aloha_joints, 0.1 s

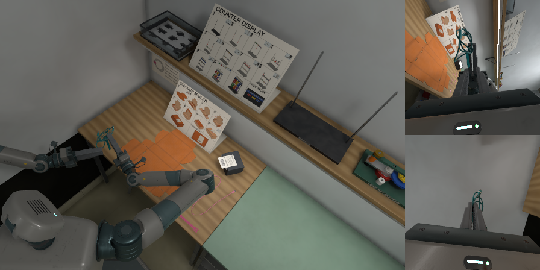R joints 68 46 -104 128 -57 -57 26, 612 -54 1142, 78 58 24, 19 14 -97, 5. L joints 96 43 -127 128 -71 -31 51, 530 -21 1129, 33 -94 -5, -9 -9 99, 22. Torso joints 787. Base. Camera -154 -392 2308, 57 -10 -82, -1 -99 11
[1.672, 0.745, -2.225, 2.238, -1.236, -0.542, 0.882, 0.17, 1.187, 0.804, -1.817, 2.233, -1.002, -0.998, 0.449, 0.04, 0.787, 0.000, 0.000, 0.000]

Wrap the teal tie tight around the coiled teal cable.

[1.663, 0.744, -2.227, 2.242, -1.231, -0.567, 0.852, 0.17, 1.186, 0.804, -1.816, 2.234, -1.006, -0.999, 0.451, 0.00, 0.787, 0.000, 0.000, 0.000]
